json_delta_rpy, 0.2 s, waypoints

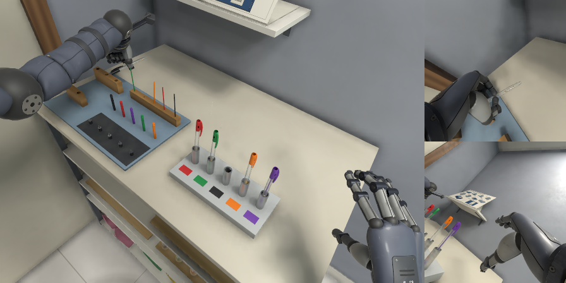R 542 -254 180, 68 60 -42, 32 28 91, 96, tips 15 -12 123, 21 106 124, 4 106 125, -13 107 122, -28 104 102. L 676 493 74, 17 -4 -98, -22 -97 0, 0, tips 18 -37 106, 19 -53 107, 7 -45 64, -10 -42 57, -21 -41 52. Base. Camera 214 -182 553, 58 38 -72, 61 -79 8

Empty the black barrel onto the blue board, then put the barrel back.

{"right": {"position": {"x": -0.7, "y": 0.2, "z": 1.0}, "thumb": {"thumb_x": 0.0, "thumb_y": 0.1, "thumb_z": 0.0}, "index": {"index_x": 0.0, "index_y": -0.1, "index_z": 0.0}, "middle": {"middle_x": 0.0, "middle_y": -0.1, "middle_z": 0.0}, "ring": {"ring_x": 0.0, "ring_y": -0.1, "ring_z": 0.0}, "little": {"little_x": 0.0, "little_y": -0.1, "little_z": 0.0}}, "left": {"position": {"x": -3.0, "y": 1.3, "z": 3.0}, "rotation": {"roll": -2.7, "pitch": -10.1, "yaw": 0.2}, "thumb": {"thumb_x": 0.2, "thumb_y": -3.2, "thumb_z": -1.4}, "index": {"index_x": 0.9, "index_y": 2.2, "index_z": -1.3}, "middle": {"middle_x": -0.1, "middle_y": 0.2, "middle_z": 0.7}, "ring": {"ring_x": 0.0, "ring_y": 0.2, "ring_z": 0.1}, "little": {"little_x": 0.1, "little_y": 0.7, "little_z": 0.3}}, "base": {"forward": -0.2, "left": 0.0, "turn_left": 0.0}}
